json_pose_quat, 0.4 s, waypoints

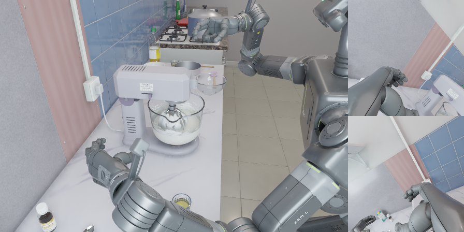R 438 -73 449, 23 91 -34, 97 -20 12, 58, tips 15 11 124, 23 83 125, 6 84 125, -10 40 66, -21 39 60. L 558 349 276, 20 -94 -29, -98 -16 -14, 70, tips 15 -4 125, 21 -89 126, 4 -89 125, -12 -90 122, -28 -92 108. Camera 264 775 666, 28 -81 -52, -95 -32 -1
{"right": {"position": [0.438, -0.073, 0.449], "rotation": [0.324, -0.613, -0.542, -0.475], "gripper": 0.058, "thumb": [0.015, 0.011, 0.124], "index": [0.023, 0.083, 0.125], "middle": [0.006, 0.084, 0.125], "ring": [-0.010, 0.040, 0.066], "little": [-0.021, 0.039, 0.060]}, "left": {"position": [0.558, 0.349, 0.276], "rotation": [0.339, 0.585, -0.553, 0.488], "gripper": 0.070, "thumb": [0.015, -0.004, 0.125], "index": [0.021, -0.089, 0.126], "middle": [0.004, -0.089, 0.125], "ring": [-0.012, -0.090, 0.122], "little": [-0.028, -0.092, 0.108]}}

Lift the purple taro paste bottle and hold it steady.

{"right": {"position": [0.415, 0.008, 0.406], "rotation": [0.277, -0.699, -0.522, -0.402], "gripper": 0.059, "thumb": [0.015, 0.010, 0.124], "index": [0.023, 0.084, 0.125]}, "left": {"position": [0.635, 0.276, 0.145], "rotation": [0.425, 0.517, -0.666, 0.329], "middle": [0.004, -0.090, 0.125], "ring": [-0.013, -0.090, 0.122], "little": [-0.027, -0.092, 0.108]}}
